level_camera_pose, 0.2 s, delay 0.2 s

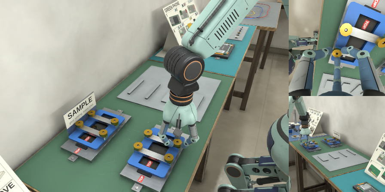R 87 498 500, 0 100 1, -76 0 65, 25, tips 0 -21 145, 18 11 145, -16 11 145. Base. Camera 554, -1 56 83, 100 2 0
R522625375500600501424500565025t500500500i500500500m500500500 B500500500

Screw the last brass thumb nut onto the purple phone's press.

R522625375500600500402501482020i498496499m503501500
